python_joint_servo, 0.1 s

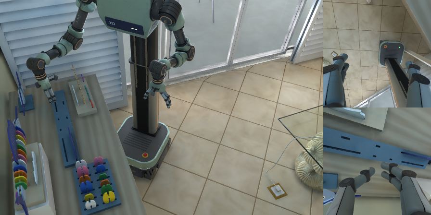R joints 8 23 94 33 -96 -59, 473 -323 180, 7 18 -98, 46 87 20, 12, tips 0 -13 146, 12 16 147, -12 16 147. L joints -27 12 138 11 -110 99, 260 259 219, 0 0 -100, 0 -100 0, 126, tips 0 75 145, 12 -74 147, -12 -74 147. Torso joints 918. Base. Camera 1342 720 1375, -65 -26 -72, -40 92 3
right.servo_j([0.132, 0.394, 1.635, 0.581, -1.678, -1.036])
right.gripper.move(0.012)
right.move_thumb(0.000, -0.013, 0.146)
right.move_index(0.012, 0.016, 0.147)
right.move_middle(-0.012, 0.016, 0.147)
left.servo_j([-0.465, 0.206, 2.402, 0.196, -1.922, 1.732])
left.gripper.move(0.126)
left.move_thumb(0.000, 0.075, 0.145)
left.move_index(0.012, -0.074, 0.147)
left.move_middle(-0.012, -0.074, 0.147)
torso.move(0.918)
base.move(0.000, 0.000, 0.000)

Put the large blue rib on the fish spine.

right.servo_j([0.259, 0.325, 1.446, 0.469, -1.577, -0.803])
left.servo_j([-0.466, 0.206, 2.402, 0.197, -1.922, 1.733])
